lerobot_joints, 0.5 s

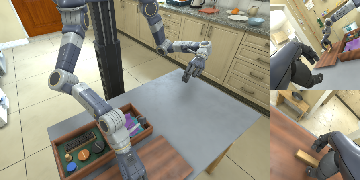R joints 34 55 -68 53 39 -48 18, 677 -261 54, 1 0 -100, 100 1 1, 46, tips 15 16 124, 24 77 126, 6 77 125, -10 40 66, -21 39 59. L joints 70 28 -56 88 97 -81 -67, 469 180 182, 19 -60 -77, -40 67 -62, 31, tips 15 -24 124, 24 -70 125, 6 -70 125, -10 -40 66, -21 -39 59. Torso joints 634. Base. Camera 868 -369 654, -65 39 -65, 53 85 -3
{"right_j1.pos": 34.2, "right_j2.pos": 55.5, "right_j3.pos": -68.1, "right_j4.pos": 52.7, "right_j5.pos": 38.9, "right_j6.pos": -47.8, "right_j7.pos": 18.1, "right_grip.pos": 48, "right_thumb_x.pos": 15.0, "right_thumb_y.pos": 16.2, "right_thumb_z.pos": 124.1, "right_index_x.pos": 23.5, "right_index_y.pos": 77.4, "right_index_z.pos": 125.6, "right_middle_x.pos": 6.0, "right_middle_y.pos": 77.4, "right_middle_z.pos": 125.5, "right_ring_x.pos": -10.2, "right_ring_y.pos": 39.9, "right_ring_z.pos": 66.2, "right_little_x.pos": -21.1, "right_little_y.pos": 39.4, "right_little_z.pos": 59.3, "left_j1.pos": 69.7, "left_j2.pos": 28.1, "left_j3.pos": -56.2, "left_j4.pos": 87.8, "left_j5.pos": 96.8, "left_j6.pos": -81.0, "left_j7.pos": -67.2, "left_grip.pos": 32, "left_thumb_x.pos": 15.0, "left_thumb_y.pos": -24.1, "left_thumb_z.pos": 124.3, "left_index_x.pos": 24.0, "left_index_y.pos": -69.7, "left_index_z.pos": 125.4, "left_middle_x.pos": 6.2, "left_middle_y.pos": -69.8, "left_middle_z.pos": 124.9, "left_ring_x.pos": -9.9, "left_ring_y.pos": -40.5, "left_ring_z.pos": 65.8, "left_little_x.pos": -21.4, "left_little_y.pos": -39.0, "left_little_z.pos": 59.4, "t1.pos": 634.4, "forward.pos": 0.0, "left.pos": 0.0, "turn_left.pos": 0.0}

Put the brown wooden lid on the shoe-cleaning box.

{"right_j1.pos": 34.0, "right_j2.pos": 55.4, "right_j3.pos": -67.8, "right_j4.pos": 51.6, "right_j5.pos": 40.9, "right_j6.pos": -47.2, "right_j7.pos": 15.2, "right_grip.pos": 42, "right_thumb_x.pos": 15.0, "right_thumb_y.pos": 20.2, "right_thumb_z.pos": 124.1, "right_index_x.pos": 23.5, "right_index_y.pos": 75.4, "right_index_z.pos": 125.6, "right_middle_x.pos": 6.0, "right_middle_y.pos": 75.4, "right_middle_z.pos": 125.5, "right_ring_x.pos": -10.2, "right_ring_y.pos": 40.0, "right_ring_z.pos": 66.4, "right_little_x.pos": -21.2, "right_little_y.pos": 39.4, "right_little_z.pos": 59.5, "left_j1.pos": 69.6, "left_j2.pos": 28.1, "left_j3.pos": -56.2, "left_j4.pos": 87.8, "left_j5.pos": 96.8, "left_j6.pos": -81.0, "left_j7.pos": -67.2, "left_grip.pos": 32, "left_thumb_x.pos": 14.5, "left_thumb_y.pos": -23.9, "left_thumb_z.pos": 124.5, "left_index_x.pos": 23.9, "left_index_y.pos": -69.6, "left_index_z.pos": 125.4, "left_middle_x.pos": 6.2, "left_middle_y.pos": -69.8, "left_middle_z.pos": 124.9, "left_ring_x.pos": -9.9, "left_ring_y.pos": -40.7, "left_ring_z.pos": 65.5, "left_little_x.pos": -21.6, "left_little_y.pos": -39.2, "left_little_z.pos": 58.9, "t1.pos": 634.4, "forward.pos": 0.0, "left.pos": -0.1, "turn_left.pos": 0.0}
